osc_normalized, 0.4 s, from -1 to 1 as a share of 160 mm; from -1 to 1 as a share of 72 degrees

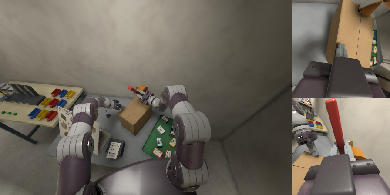R 611 -111 378, 80 61 -1, 50 -65 57, 22. L 628 16 211, 17 -65 -74, -75 -57 34, 0. Base. Camera 17 -20 956, 66 -18 -73, -26 -97 0

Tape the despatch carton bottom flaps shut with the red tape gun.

[-0.170, 0.199, -0.035, -0.033, -0.026, 0.007, 0.75, 0.002, 0.000, -0.002, 0.000, 0.000, 0.000, 1.00, 0.000, 0.000, 0.000]
